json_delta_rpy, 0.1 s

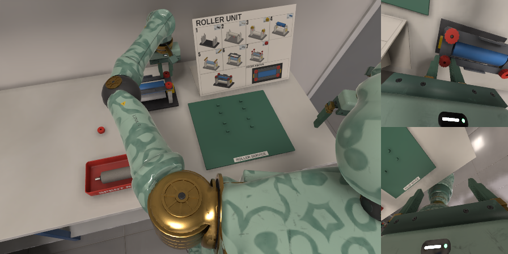R 350 -177 1067, -1 0 -100, -9 -100 0, 110. L 609 363 977, 0 1 -100, -31 95 1, 26. Base. Camera -5 225 1584, 52 3 -85, 7 -100 0

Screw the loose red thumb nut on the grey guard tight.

{"left": {"rotation": {"roll": -0.1, "pitch": 0.1, "yaw": -11.7}, "grip": 0.00}}
